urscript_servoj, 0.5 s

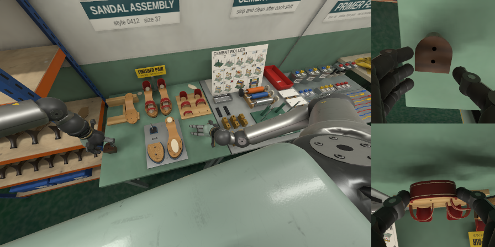R joints 54 65 -118 124 30 -58 -11, 456 -268 33, 70 -3 -72, 5 100 1, 56, tips 0 -38 145, 23 88 140, 0 36 147, -23 88 141. L joints 98 50 -123 105 -63 -2 -132, 486 297 89, 0 1 -100, -11 -99 -1, 50, tips 0 35 145, 23 -33 147, 0 -33 147, -23 -32 146. Torso joints 837. Base. Head -19 58. Camera 120 -23 709, 50 -17 -85, -33 -94 0
servoj([0.9421, 1.1302, -2.0542, 2.1685, 0.5191, -1.0174, -0.1941]) # right
rq_move(142) # right
set_thumb([0.000, -0.038, 0.145]) # right
set_index([0.023, 0.088, 0.140]) # right
set_middle([0.000, 0.036, 0.147]) # right
set_ring([-0.023, 0.088, 0.141]) # right
servoj([1.7120, 0.8647, -2.1412, 1.8410, -1.1043, -0.0382, -2.3048]) # left
rq_move(155) # left
set_thumb([0.000, 0.035, 0.145]) # left
set_index([0.023, -0.033, 0.147]) # left
set_middle([0.000, -0.033, 0.147]) # left
set_ring([-0.023, -0.032, 0.146]) # left
set_torso([0.837])
set_base([0.000, 0.000, 0.0000])
set_head([-0.3342, 1.0130])

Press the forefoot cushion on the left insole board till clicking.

servoj([1.0251, 1.1308, -1.7859, 2.2527, -0.4384, -1.0622, 0.5397]) # right
rq_move(172) # right
set_thumb([0.000, -0.030, 0.144]) # right
set_index([0.023, 0.079, 0.144]) # right
set_middle([0.000, 0.025, 0.145]) # right
set_ring([-0.023, 0.080, 0.144]) # right
servoj([1.7126, 0.8651, -2.1411, 1.8418, -1.1047, -0.0382, -2.3045]) # left
rq_move(153) # left
set_ring([-0.023, -0.033, 0.146]) # left
